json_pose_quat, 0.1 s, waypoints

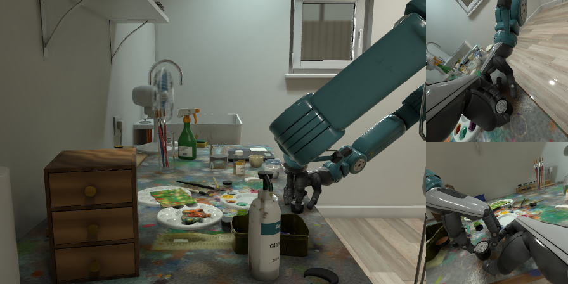R 455 56 776, -24 78 -58, 96 30 0, 31, tips 15 15 125, 15 79 125, 6 44 75. L 447 84 786, -1 2 -100, -71 70 2, 27, tips 17 -24 124, 23 -69 125, 5 -64 124. Camera -105 931 1122, 71 -69 -17, -70 -72 0
{"right": {"position": [0.455, 0.056, 0.776], "rotation": [0.369, -0.527, -0.715, -0.273], "gripper": 0.031, "thumb": [0.015, 0.015, 0.125], "index": [0.015, 0.079, 0.125], "middle": [0.006, 0.044, 0.075]}, "left": {"position": [0.447, 0.084, 0.786], "rotation": [0.002, -0.384, 0.923, 0.012], "gripper": 0.027, "thumb": [0.017, -0.024, 0.124], "index": [0.023, -0.069, 0.125], "middle": [0.005, -0.064, 0.124]}}

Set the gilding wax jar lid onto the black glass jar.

{"right": {"rotation": [0.370, -0.528, -0.714, -0.273], "index": [0.016, 0.078, 0.125], "middle": [0.006, 0.043, 0.074]}, "left": {"position": [0.446, 0.085, 0.786], "rotation": [0.000, -0.384, 0.923, 0.006], "gripper": 0.012, "thumb": [0.020, -0.064, 0.107], "index": [0.021, -0.043, 0.116], "middle": [0.005, -0.049, 0.117]}}
